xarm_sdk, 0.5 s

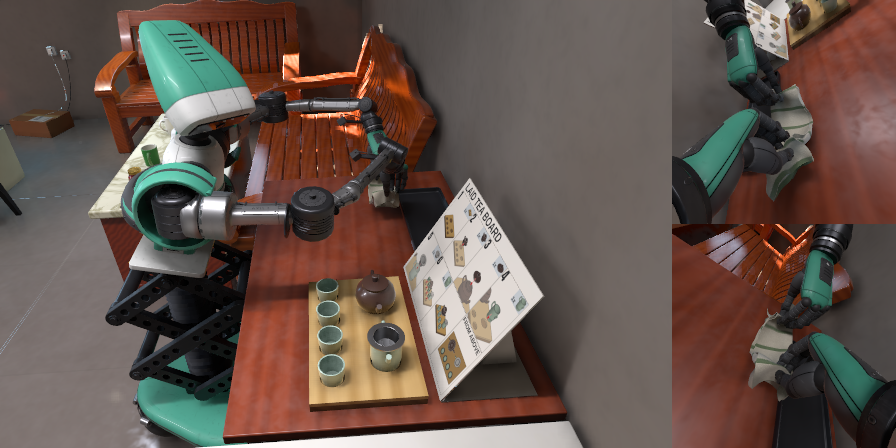R 594 130 93, 0 4 -100, 20 98 4, 0, tips 18 45 122, 22 61 126, 5 60 125, -12 55 122, -28 56 109. L 580 261 91, 0 0 -100, -32 95 0, 0, tips 17 -42 123, 23 -58 126, 4 -56 126, -13 -51 123, -27 -51 109. Base. Camera 404 -1107 803, 2 84 -55, 100 -5 -4
right.set_servo_cartesian([594.4, 130.2, 93.5, 177.8, -0.4, 168.5])
right.set_gripper_position(3)
right.move_thumb(17.6, 44.8, 121.6)
right.move_index(22.1, 60.6, 126.0)
right.move_middle(4.5, 59.7, 125.4)
right.move_ring(-12.5, 54.7, 122.0)
right.move_little(-27.9, 55.5, 109.3)
left.set_servo_cartesian([579.8, 261.3, 90.9, -179.9, 0.1, -161.4])
left.set_gripper_position(0)
left.move_thumb(17.0, -41.9, 123.0)
left.move_index(23.2, -57.8, 126.3)
left.move_middle(4.0, -55.8, 125.8)
left.move_ring(-12.9, -51.4, 122.6)
left.move_little(-27.5, -51.3, 109.3)
base.move(0.0, 0.0, 0.0)

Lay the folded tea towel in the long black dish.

right.set_servo_cartesian([593.3, 130.8, 93.9, 177.9, -0.3, 168.5])
right.set_gripper_position(0)
right.move_thumb(18.2, 63.8, 112.4)
right.move_index(20.3, 44.7, 119.6)
right.move_middle(4.7, 51.9, 122.1)
right.move_ring(-12.1, 54.2, 121.2)
right.move_little(-27.8, 55.9, 109.3)
left.set_servo_cartesian([579.0, 262.0, 90.9, -179.8, 0.1, -161.4])
left.move_thumb(18.3, -65.4, 111.9)
left.move_index(20.3, -40.5, 119.0)
left.move_middle(4.4, -47.4, 121.8)
left.move_ring(-12.4, -50.3, 121.6)
left.move_little(-27.4, -51.1, 109.3)
base.move(7.5, -2.7, 0.0)
